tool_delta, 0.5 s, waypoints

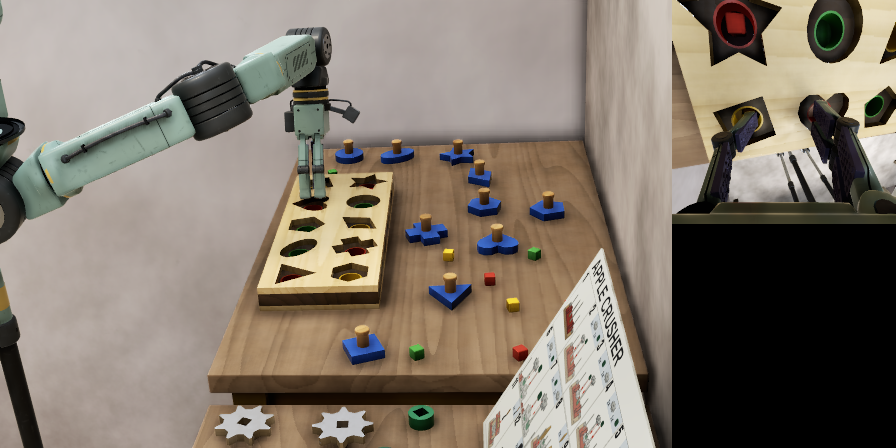R -92 701 1741, -3 97 -25, -10 -25 -96, 65. Base. Camera 751, -3 41 91, 100 8 0

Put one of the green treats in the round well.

R500488479514500500461
